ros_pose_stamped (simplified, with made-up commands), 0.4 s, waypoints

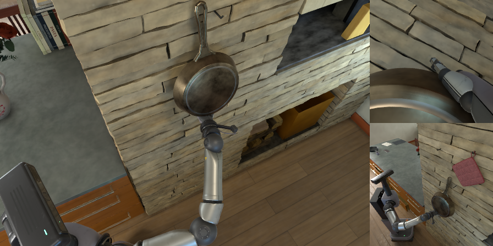R 693 -262 1340, 82 26 51, 36 47 -81, 0, tips 55 80 66, 19 36 49, 4 35 46, -10 36 43. Camera 36 -394 2170, 52 18 -84, 31 -95 0
pose: {position: {x: 0.6932, y: -0.2623, z: 1.3396}, orientation: {x: -0.341, y: 0.357, z: -0.388, w: 0.778}}
gripper: {position: 0.0000}
thumb: {thumb_x: 0.0548, thumb_y: 0.0803, thumb_z: 0.0665}
index: {index_x: 0.0188, index_y: 0.0358, index_z: 0.0493}
middle: {middle_x: 0.0041, middle_y: 0.0350, middle_z: 0.0461}
ring: {ring_x: -0.0101, ring_y: 0.0363, ring_z: 0.0433}

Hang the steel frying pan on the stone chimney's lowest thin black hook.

pose: {position: {x: 0.6941, y: -0.2668, z: 1.3433}, orientation: {x: -0.316, y: 0.336, z: -0.407, w: 0.788}}
thumb: {thumb_x: 0.0534, thumb_y: 0.0809, thumb_z: 0.0666}
index: {index_x: 0.0188, index_y: 0.0362, index_z: 0.0476}
middle: {middle_x: 0.0041, middle_y: 0.0374, middle_z: 0.0453}
ring: {ring_x: -0.0102, ring_y: 0.0374, ring_z: 0.0416}
